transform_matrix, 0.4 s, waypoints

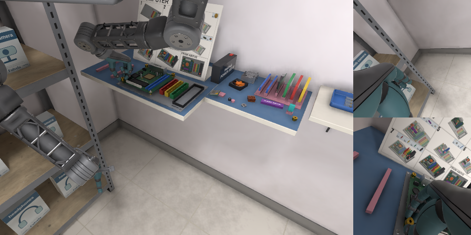R 391 82 913, 0 0 -100, 76 -65 0, 11, tips 16 33 124, 24 59 125, 7 59 125, -10 40 64. L 75 112 632, -1 0 -100, -88 -48 1, 96, tips 15 12 123, 21 -106 124, 4 -106 125, -13 -107 122. Camera -371 -267 1364, 76 11 -64, 15 -99 0
right matrix: 0.650 0.760 -0.002 0.391 0.760 -0.650 0.005 0.082 0.003 -0.004 -1.000 0.913; gripper: 0.011; thumb: 0.016 0.033 0.124; index: 0.024 0.059 0.125; middle: 0.007 0.059 0.125; ring: -0.010 0.040 0.064
left matrix: 0.480 -0.877 -0.008 0.075 -0.878 -0.480 0.002 0.112 -0.005 0.007 -1.000 0.632; gripper: 0.096; thumb: 0.015 0.012 0.123; index: 0.021 -0.106 0.124; middle: 0.004 -0.106 0.125; ring: -0.013 -0.107 0.122

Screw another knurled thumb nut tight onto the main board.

right matrix: -0.028 1.000 -0.001 0.393 1.000 0.028 0.001 0.082 0.001 -0.001 -1.000 0.913; gripper: 0.012; thumb: 0.014 0.033 0.124; index: 0.024 0.061 0.124; middle: 0.006 0.062 0.125
left matrix: 0.479 -0.878 -0.008 0.075 -0.878 -0.479 0.002 0.111 -0.005 0.007 -1.000 0.632
